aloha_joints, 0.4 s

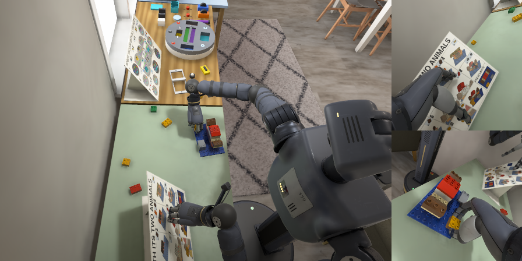R joints -29 52 31 82 92 -98 -113, 248 -537 37, -1 -1 -100, 4 100 -1, 27, tips 15 25 124, 23 67 125, 6 67 125, -10 42 56, -22 41 51. L joints 42 10 -57 121 24 -99 37, 420 -60 202, 0 0 -100, -82 57 0, 96, tips 15 12 123, 21 -106 124, 4 -106 125, -13 -107 122, -28 -104 102. Torso joints 741. Base. Camera 533 179 1159, -20 -52 -83, -96 25 8
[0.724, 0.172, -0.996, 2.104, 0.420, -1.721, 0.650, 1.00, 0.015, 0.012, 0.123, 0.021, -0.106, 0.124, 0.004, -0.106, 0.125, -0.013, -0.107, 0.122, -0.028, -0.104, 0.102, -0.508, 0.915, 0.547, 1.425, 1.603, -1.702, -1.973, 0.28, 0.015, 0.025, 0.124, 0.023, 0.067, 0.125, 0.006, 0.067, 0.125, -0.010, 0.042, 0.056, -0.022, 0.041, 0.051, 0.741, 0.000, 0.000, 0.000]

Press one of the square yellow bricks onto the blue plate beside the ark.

[0.725, 0.171, -0.995, 2.103, 0.421, -1.720, 0.650, 1.00, 0.015, 0.012, 0.123, 0.021, -0.106, 0.124, 0.004, -0.106, 0.125, -0.013, -0.107, 0.122, -0.028, -0.104, 0.102, -0.488, 0.912, 0.523, 1.397, 1.600, -1.697, -2.002, 0.12, 0.017, 0.042, 0.119, 0.022, 0.059, 0.123, 0.006, 0.059, 0.123, -0.010, 0.042, 0.056, -0.021, 0.041, 0.051, 0.741, 0.000, 0.000, 0.000]
